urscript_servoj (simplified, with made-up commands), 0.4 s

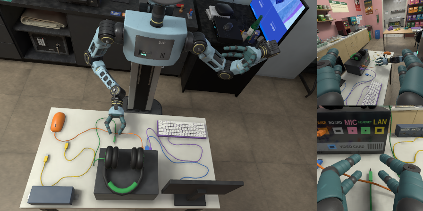R joints -19 25 -27 124 -46 -40 152, 475 -166 64, 96 1 -28, 1 -100 -1, 34, tips 19 -25 131, 19 25 131, -19 24 131, -19 -25 131. L joints 6 52 62 115 -41 95 -120, 295 344 483, 40 -91 -7, -91 -39 -14, 112, tips 19 66 131, 19 -66 131, -19 -66 131, -19 66 131. Torso joints 685. Base. Camera 982 -114 1084, -56 15 -82, 2 99 17
right: servoj([-0.3384, 0.4364, -0.4667, 2.1705, -0.7996, -0.7046, 2.6472])
right: rq_move(178)
right: set_thumb([0.019, -0.025, 0.131])
right: set_index([0.019, 0.025, 0.131])
right: set_middle([-0.019, 0.024, 0.131])
right: set_ring([-0.019, -0.025, 0.131])
left: servoj([0.0961, 0.9006, 1.0859, 2.0047, -0.7091, 1.6563, -2.1020])
left: rq_move(0)
left: set_thumb([0.019, 0.066, 0.131])
left: set_index([0.019, -0.066, 0.131])
left: set_middle([-0.019, -0.066, 0.131])
left: set_ring([-0.019, 0.066, 0.131])
set_torso([0.685])
set_base([0.000, 0.000, 0.0000])

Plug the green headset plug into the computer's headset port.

right: servoj([-0.3591, 0.2920, -0.3998, 2.0254, -0.8991, -0.5548, 2.6429])
right: rq_move(179)
left: servoj([0.0953, 0.8986, 1.0862, 2.0061, -0.7096, 1.6566, -2.1025])
